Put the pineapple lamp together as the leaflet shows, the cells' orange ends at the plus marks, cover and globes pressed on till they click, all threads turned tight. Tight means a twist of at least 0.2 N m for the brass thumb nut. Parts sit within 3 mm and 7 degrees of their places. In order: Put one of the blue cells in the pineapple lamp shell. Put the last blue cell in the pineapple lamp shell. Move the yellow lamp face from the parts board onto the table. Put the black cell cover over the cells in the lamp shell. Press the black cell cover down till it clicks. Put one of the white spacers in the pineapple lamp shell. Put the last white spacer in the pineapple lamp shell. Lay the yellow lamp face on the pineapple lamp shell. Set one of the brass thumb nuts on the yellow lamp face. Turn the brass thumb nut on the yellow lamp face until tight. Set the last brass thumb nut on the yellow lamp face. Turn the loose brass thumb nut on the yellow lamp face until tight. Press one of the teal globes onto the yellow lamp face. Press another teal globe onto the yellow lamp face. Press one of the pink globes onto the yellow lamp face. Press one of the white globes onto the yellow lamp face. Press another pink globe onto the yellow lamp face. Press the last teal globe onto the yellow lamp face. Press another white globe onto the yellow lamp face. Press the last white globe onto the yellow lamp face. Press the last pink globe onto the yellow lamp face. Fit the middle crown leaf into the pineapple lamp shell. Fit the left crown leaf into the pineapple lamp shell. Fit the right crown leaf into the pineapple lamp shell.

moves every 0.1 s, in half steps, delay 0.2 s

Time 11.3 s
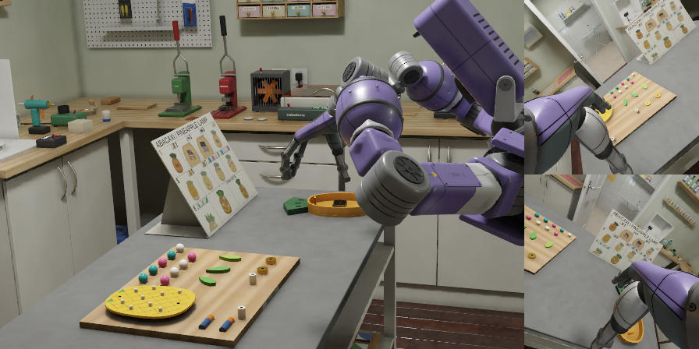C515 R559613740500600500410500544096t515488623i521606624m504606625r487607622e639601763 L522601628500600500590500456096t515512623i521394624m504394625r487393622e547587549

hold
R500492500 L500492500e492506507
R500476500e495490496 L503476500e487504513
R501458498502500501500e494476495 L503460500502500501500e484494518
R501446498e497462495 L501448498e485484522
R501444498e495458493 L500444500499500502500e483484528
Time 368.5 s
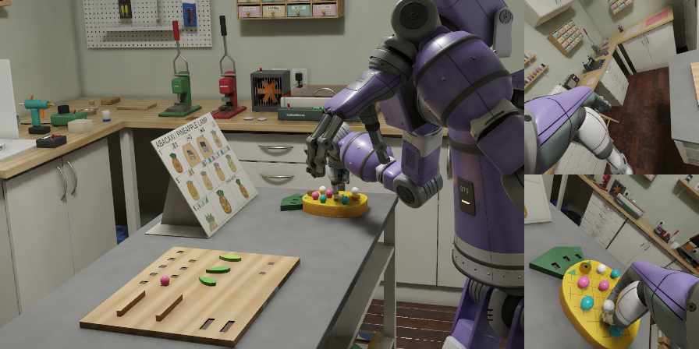C515 R546661793501600501517499598007t516531624i516561625m506545563r490543556e589633712 L528570531500600500593500537096t515512623i521394624m504394625r487393622e592573504

R500510500r500500499
R500516500i507466482
R500522500
R500526500
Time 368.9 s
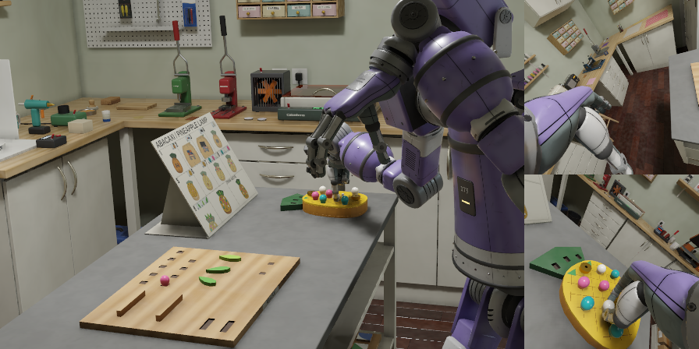C515 R546661793501600502517498599006t516532624i516561625m507545563r490543556e589633712 L528570531500600500593500537096t515512623i521394624m504394625r487393622e592573504

hold
hold
hold
R502516501t502518494i503481493
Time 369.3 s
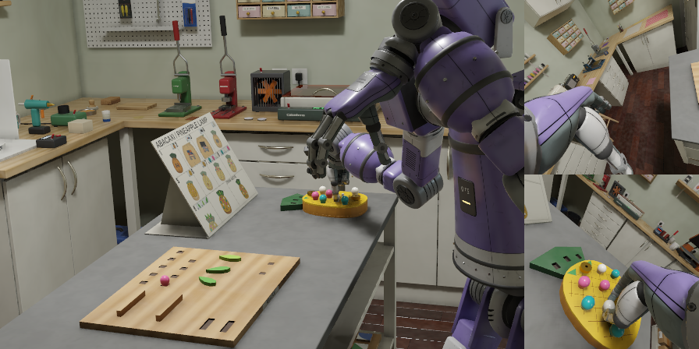C515 R546662793500600502517498598006t515532624i516561625m507545563r490543556e589633711 L528571531500600500593500537096t515512623i521394624m504394625r487393622e592573504

R502510501t500501500i500500501
R500506500t500499500i500501500
R500500500t500499500i500501500
R500494500t500499500i500501499
R500488500t500498500i500502500
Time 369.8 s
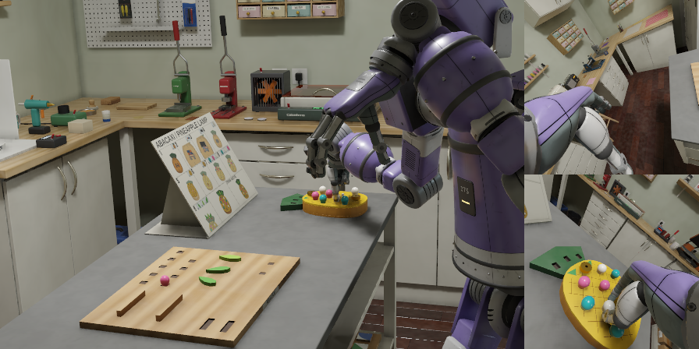C515 R546662793501600501517499598009t515530624i515563626m507545563r490543556e589633712 L528570531500600500593500537096t515512623i521394624m504394625r487393622e592573504

R500476500t500493500i500507500m500499504r500499504
R497462498500498500500t500494500r500498506
R480456477500492500500t500497500m500499508r500498507
R460460453500484500500m500499507r500499505e501500498
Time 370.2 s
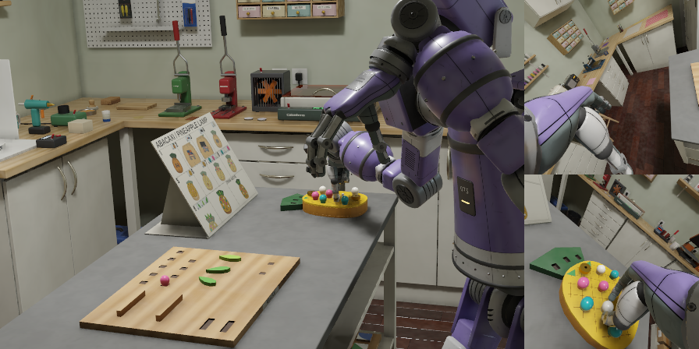C515 R546660793501600501517499598014t515526624i515566626m507545564r490542557e589632712 L528570531500600500593500537096t515512623i521394624m504394625r487393622e592573504

R440472427500476500500m500500506r500500504e500508490
R427482412498470499500m500500502e495512483
R417492402498466499500m500500502e489516479
R414498399497464500500e485514478
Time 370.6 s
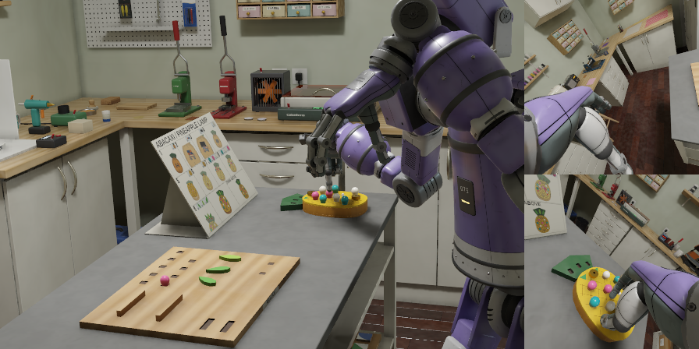C515 R539651784500600502507498600018t515523624i515571626m507543572r490540564e589632712 L528570531500600500593500537096t515512623i521394624m504394625r487393622e592573504

R414502396497464500500e482514478
R415500398499464502500e478510483
R412500395499464502500e473510486
R414500396497464500500
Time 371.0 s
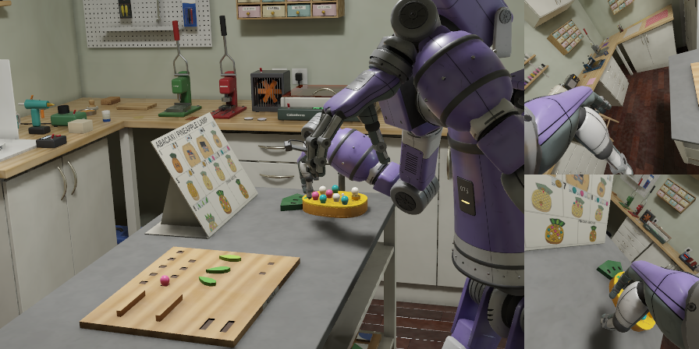C515 R522650764501600501483499598018t515523624i515571626m507543574r490541565e586635707 L528570531500600500593500537096t515512623i521394624m504394625r487393622e592573504

R416500400497464500500
R411498397499462502500
R411500397499464502500
R412500398499464502500
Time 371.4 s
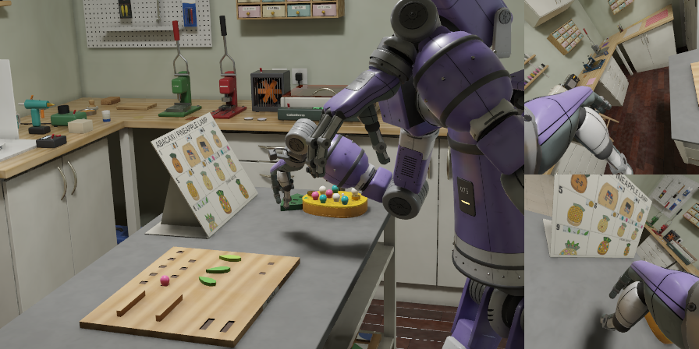C515 R504650743500600501458499591018t515523624i515571626m507543574r490541565e579637705 L528570531500600500593500537096t515512623i521394624m504394625r487393622e592573504

R414500399498464499500
R415500398498464499500
R414500396499464502500e438490485
R415500398499466502500
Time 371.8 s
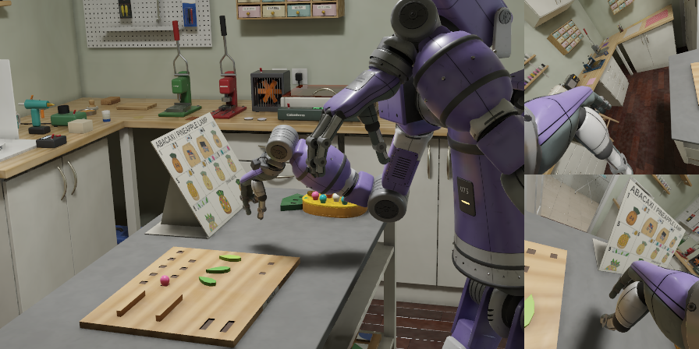C515 R488650724500600501439499579018t515523624i515571626m507543574r490541565e568637702 L528570531500600500593500537096t515512623i521394624m504394625r487393622e592573504

R414500399499464502500
R414500399497464500500
R414500396497464500500
R415502398499466502500
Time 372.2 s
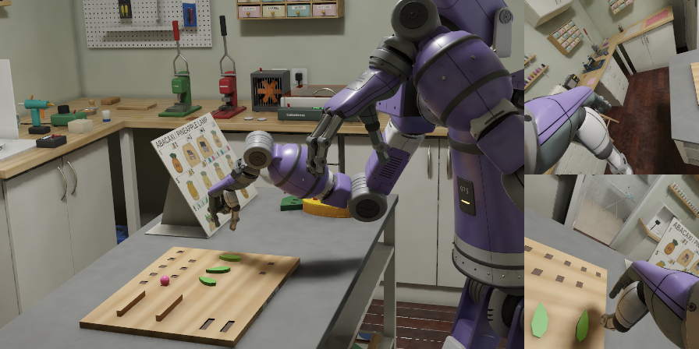C515 R468650700500600501419500559018t515523624i515571626m507543574r490541565e554635697 L528570531500600499593500537096t515512623i521394624m504394625r487393622e592573504

R417506402499466502500
R422512408499468502500
R432522418499470502500
R442534429499474502500
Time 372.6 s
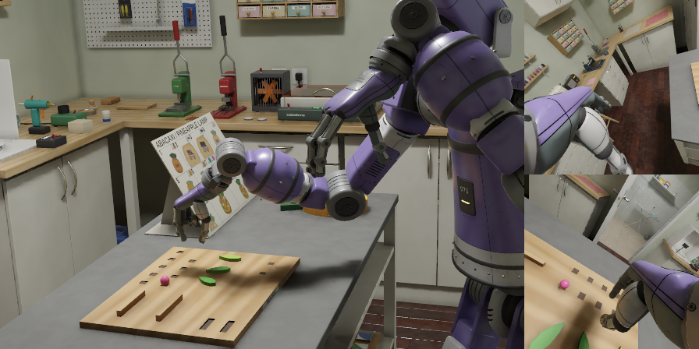C515 R450651679501600501407500537018t515523624i515571626m507543574r490541565e540631689 L528570531500600499593500537096t515512623i521394624m504394625r487393622e592573504

R460542451497482500500
R478542473
R492528491498498503500
R498512499
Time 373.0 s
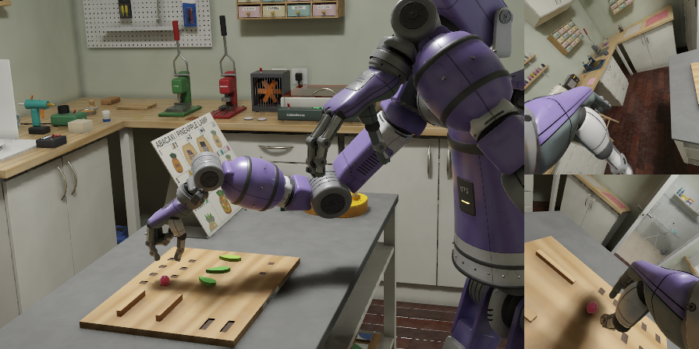C515 R438657665501600501402501520018t515523624i515571626m507543574r490541565e531626681 L528570531500600500593500537096t515512623i521394624m504394625r487393622e592573504

hold
R500500500500500500500
R498502499
R499514494
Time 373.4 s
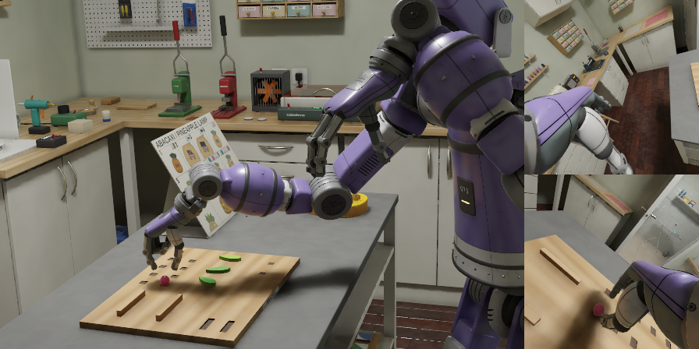C515 R437660664500600500402500519018t515523624i515571626m507543574r490541565e532627680 L528570531500600500593500537096t515512623i521394624m504394625r487393622e592573504

R499526492
R499532492
R499530494
R501522498
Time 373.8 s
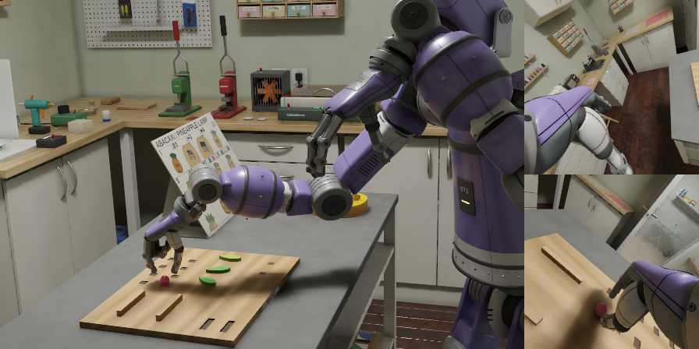C515 R437663663500600500402500519018t515523624i515571626m507543574r490541565e532627679 L528570531500600500593500537096t515512623i521394624m504394625r487393622e592573504

R500510500500498500500
hold
hold
Rt500502500i499497500
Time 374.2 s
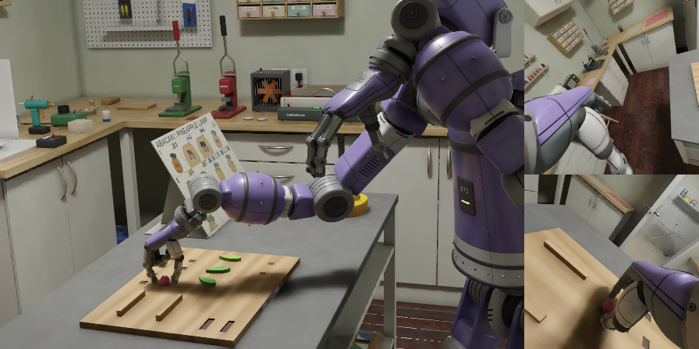C515 R437667662500600500402500518018t515523624i515571626m507543574r490541565e533628678 L528570531500600500593500537096t515512623i521394624m504394625r487393622e592573504

Rt500504500i499494500
Ri500494500
Rt500504501i501494500
Ri501494500
Rt500504500i500494500
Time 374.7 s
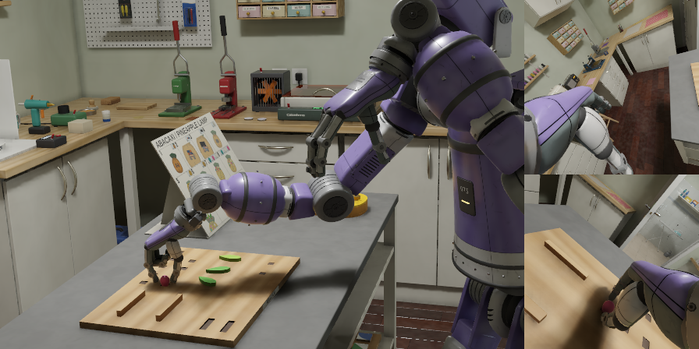C515 R436667662500600500402500518013t515527624i515566626m507543574r490541565e532628678 L528570531500600500593500537096t515512623i521394624m504394625r487393622e592573504

Rt500502499i500497499
Rt501507498i501494498m500500499
Rt501512496i502489496m500500497r500500497
Rt501515496i502486496
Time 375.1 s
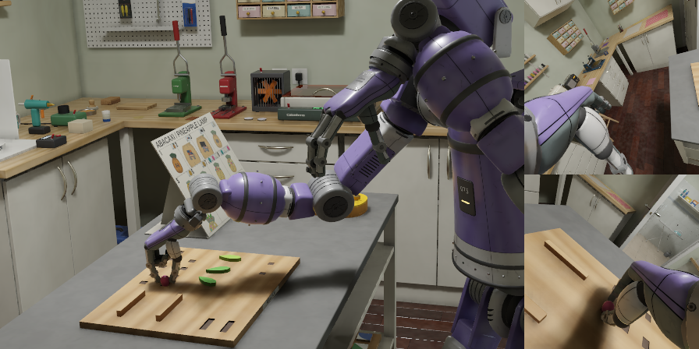C515 R436667662500600500402500518009t515528625i515562626m507543574r490541565e533628678 L528570531500600500593500537096t515512623i521394624m504394625r487393622e592573504

Ri502486495m500500497r500500497
Rm500500497r500500497
Rm500500497
Rm500500497r500500497
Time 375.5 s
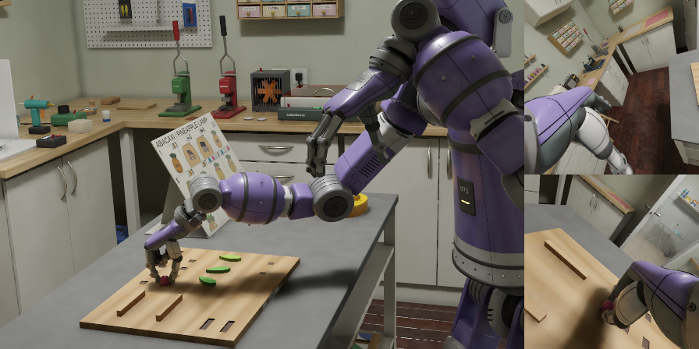C515 R436667662500600500402500518007t515530624i515561626m507543572r490541563e533628678 L528570531500600500593500537096t515512623i521394624m504394625r487393622e592573504

hold
R500496500m500500497r500501497
R500478500
R502456504m500500497r500501498
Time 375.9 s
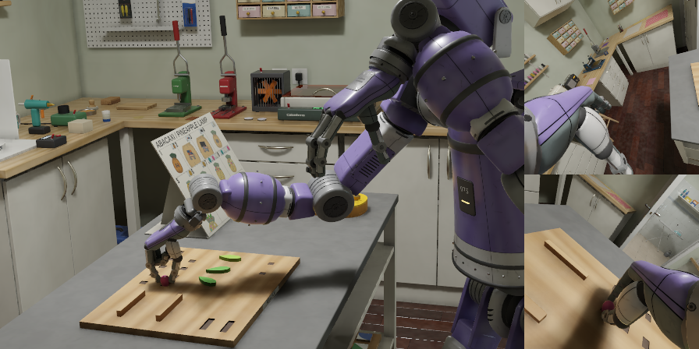C515 R436667662500600500402500518007t515530624i516560625m507544567r490541559e533628678 L528570531500600500593500537096t515512623i521394624m504394625r487393622e592573504

R514436518500502500500
R530428536498504499500
R552442564498508499500m500501498r500501499
R567462586501510498500
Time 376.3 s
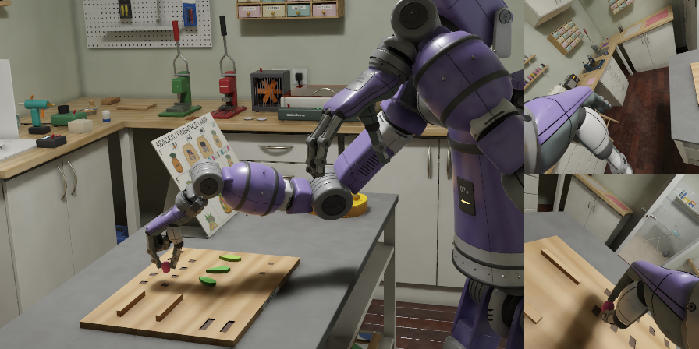C515 R438657665500600500402500519007t515530624i516560625m507544564r490542556e532627680 L528570531500600500593500537096t515512623i521394624m504394625r487393622e592573504

R579482600501510498500
R582492606500510500500
R585498608498510499500
R585500608500512497500
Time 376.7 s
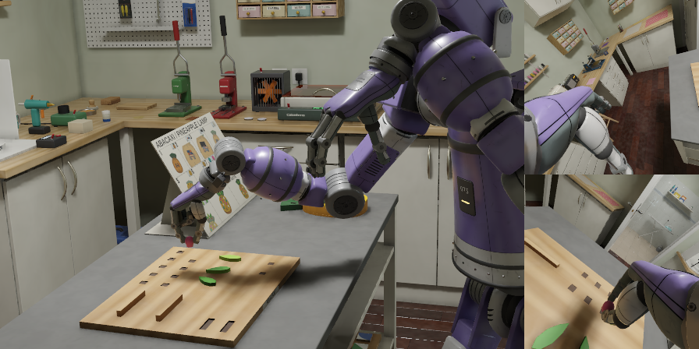C515 R450650679500600500403500524007t515530624i516560625m507545563r490543556e541630692 L528570531500600500593500537096t515512623i521394624m504394625r487393622e592573504

R585500608501512498500
R584502607501512498500
R585502608501510498500
R585502608501510498500
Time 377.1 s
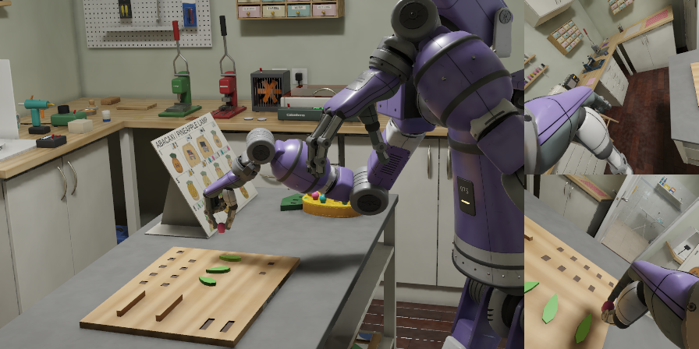C515 R470650704499600500405499532007t515530624i516560625m507545563r490543556e558633704 L528570531500600500593500537096t515512623i521394624m504394625r487393622e592573504

R585500605501512498500
R585500608500512497500
R584500607498512499500
R582502606500512500500
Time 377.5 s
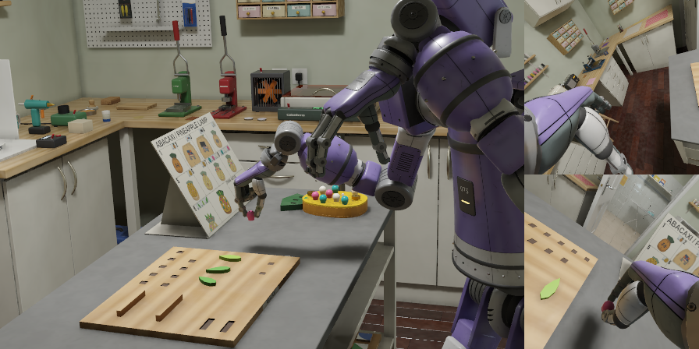C515 R488650726500600500408500540007t515530624i516560625m507545563r490543556e576633711 L528570531500600500593500537096t515512623i521394624m504394625r487393622e592573504

R585502608501512498500
R585500605501510498500
R584500604501510498500
R585500605500512500500
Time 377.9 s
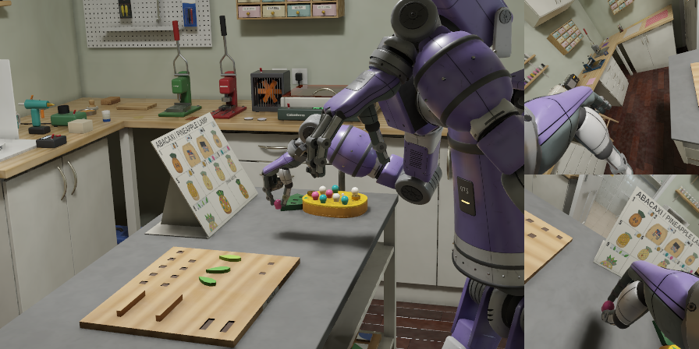C515 R505650747500600499412500547007t515530624i516560625m507545563r490543556e590631714 L528570531500600500593500537096t515512623i521394624m504394625r487393622e592573504

R585502605500512500500
R584500607503512500500
R582500606503512500500
R582500606500510500500
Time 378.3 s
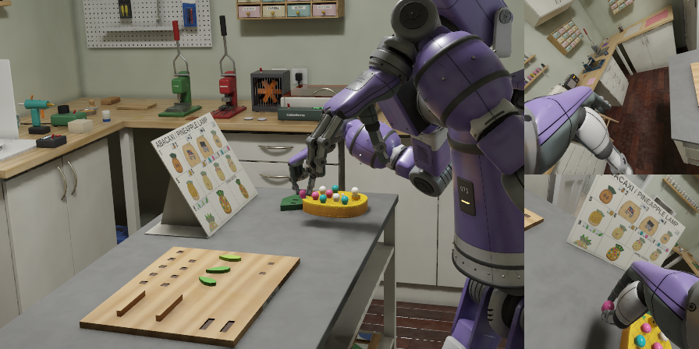C515 R523650769500600499416500554007t515530624i516560625m507545563r490543556e599627716 L528570531500600500593500537096t515512623i521394624m504394625r487393622e592573504

R584504604500510500500
R577508596501510498500
R570516586501510498500
R560524575501510498500
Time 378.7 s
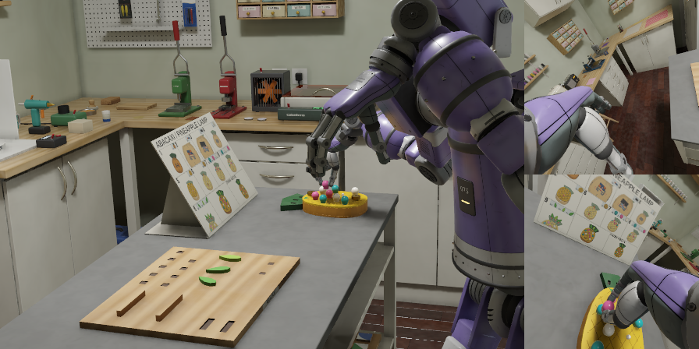C515 R540650791500600499420500560007t515530624i516560625m507545563r490543556e604621721 L528570531500600500593500537096t515512623i521394624m504394625r487393622e592573504

R542532553
R525536533503504500500
R510524513
hold
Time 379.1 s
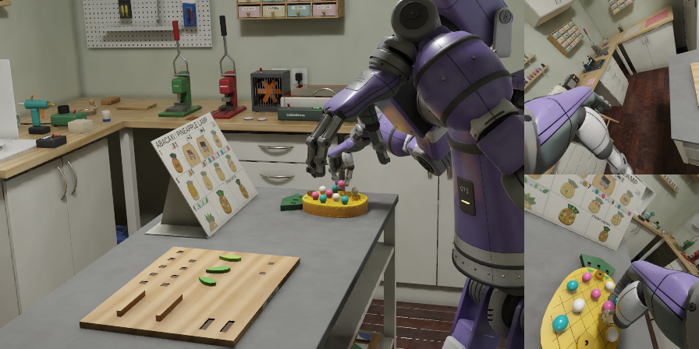C515 R551656804500600499423501564007t515530624i516560625m507545563r490543556e604616726 L528570531500600500593500537096t515512623i521394624m504394625r487393622e592573504

hold
hold
R498502499502500501500
R498506499504500501500
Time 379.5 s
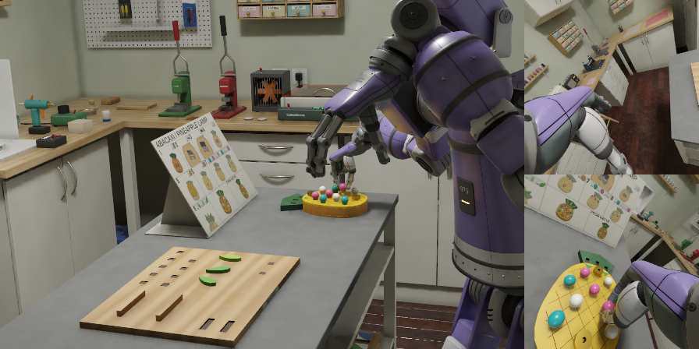C515 R552658805500600500423500564007t515530624i516560625m507545563r490543555e603617726 L528570531500600500593500537096t515512623i521394624m504394625r487393622e592573504

R498508499504500501500
R498508499
R500510500502500501500
R500510500
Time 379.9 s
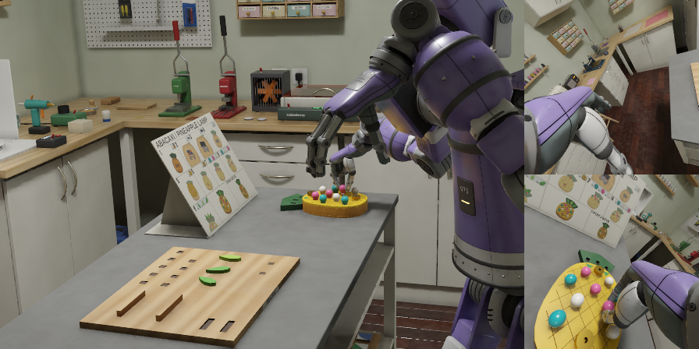C515 R552659805499600502423498564007t515530624i516560625m507545563r490543555e604618724 L528570531500600500593500537096t515512623i521394624m504394625r487393622e592573504

R500510500
R500508500
R500506500
R500504500
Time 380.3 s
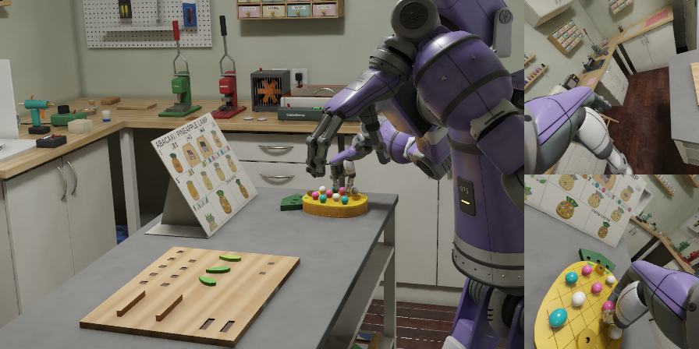C515 R552661805499600503423497564007t515530624i516560625m507545563r490543555e603618724 L528570531500600500593500537096t515512623i521394624m504394625r487393622e592573504

hold
hold
Rt502523492i504478491m500500501r500500501
R500504500t504535485i507468483
Rt504536483i507466481
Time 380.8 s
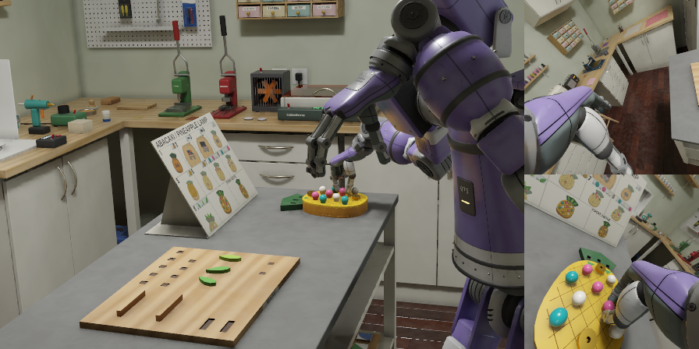C515 R552661805499600503423497564007t515530624i516560625m507545563r490543556e603619724 L528570531500600500593500537096t515512623i521394624m504394625r487393622e592573504

R500506500t505536483i507465481
R500510500t505536483
R500516500m500500499r500500499
R500520500
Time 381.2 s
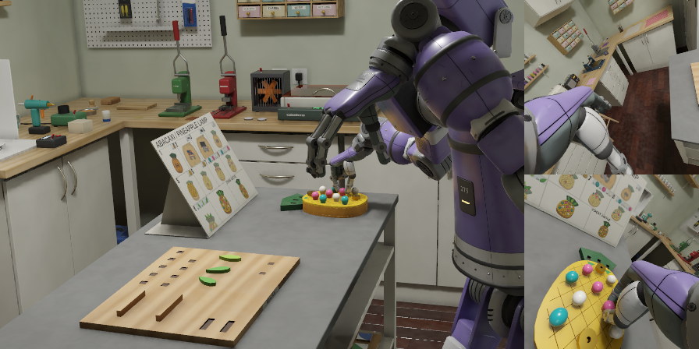C515 R552661805499600503423497564006t514531624i516560625m507545563r490543556e603619724 L528570531500600500593500537096t515512623i521394624m504394625r487393622e592573504

R500524500
R500524500
hold
hold
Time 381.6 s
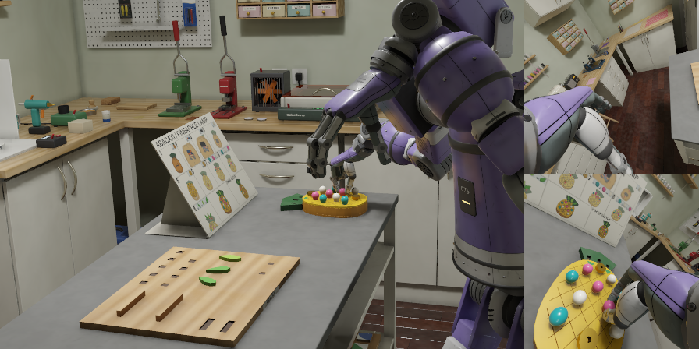C515 R552662805498600503423497564006t514531624i516560625m507545562r490543556e603619724 L528570531500600500593500537096t515512623i521394624m504394625r487393622e592573504

R500516500t502519494i503481493
R500510500t500501500i500500501
R500504500t500499500i500501500
R500500500t500499500i500501500
R500494500t500499500i500501499
R500488500t501498499i500502499
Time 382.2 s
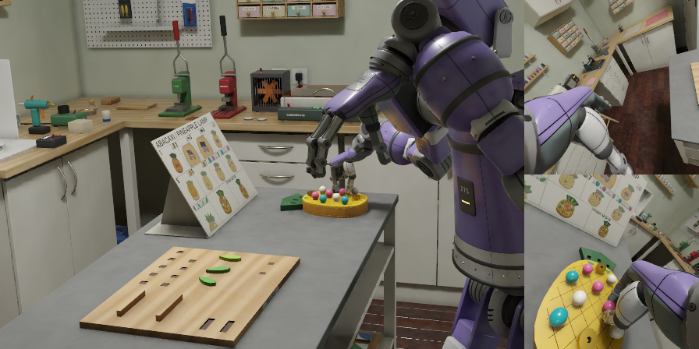C515 R551662805499600503423497564009t514529624i516562626m507545562r490543555e603619724 L528570531500600500593500537096t515512623i521394624m504394625r487393622e592573504

R500476500t501493500i500508500m500499504r500499504
R500458500t501495500m500499506r500499505
R500434500i499505500m499500506r500499506
R500418500m499500506r500499505
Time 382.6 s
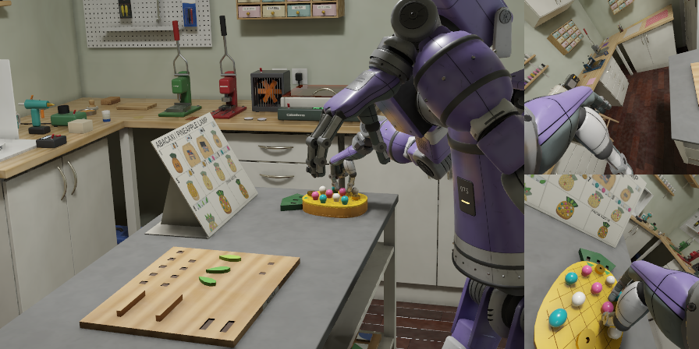C515 R552659805499600503423497564014t514526624i516565625m507544563r490543556e604618724 L528570531500600500593500537096t515512623i521394624m504394625r487393622e592573504

R500428500m499500506r500499505
R500444500m500499503
R500472500m500500502e494494508
Re496500502
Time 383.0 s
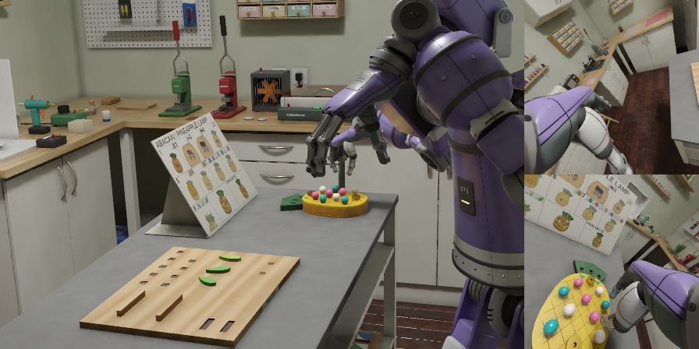C515 R552645805499600503423497564019t515523624i515571625m506543572r490541564e606613727 L528570531500600500593500537096t515512623i521394624m504394625r487393622e592573504

hold
R500500500m500501501
hold
B497497502
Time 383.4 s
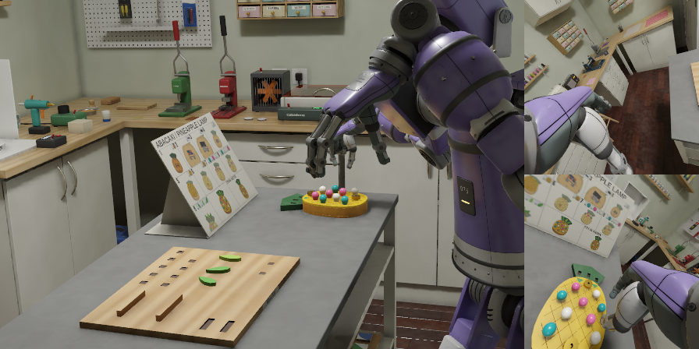C515 R552641805499600503423497564019t515523624i515571625m506543573r490541565e606613728 L528571531500600500593500537096t515512623i521394624m504394625r487393622e592573504

B492492506
B485486511
B479480515
B474475518
